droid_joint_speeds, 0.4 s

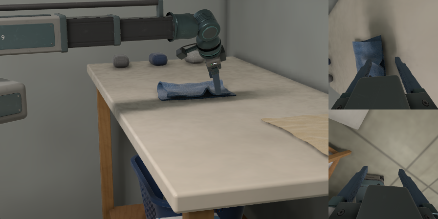R joints 0 148 194 0 -90 0, 793 -169 886, 0 0 -100, 0 -100 0, 80. L joints 65 113 128 -33 -69 -7, 247 882 937, -31 54 -78, 69 -44 -58, 60. Torso joints 635. Camera 1286 -375 1264, -69 69 -24, 71 70 -2

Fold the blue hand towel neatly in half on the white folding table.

[0.00, 0.000, 0.000, 0.00, 0.00, 0.00, 0.00, 0.29, 0.038, 0.038, 0.77, 0.07, -0.34, 0.60, 0.000]
